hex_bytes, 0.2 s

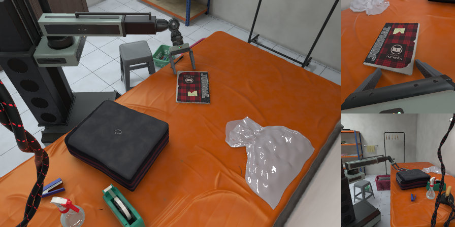R 85 958 1131, 25 74 -62, -93 0 -38, 110. Camera 1778, 0 77 64, 100 0 0

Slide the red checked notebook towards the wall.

855813850800800800000
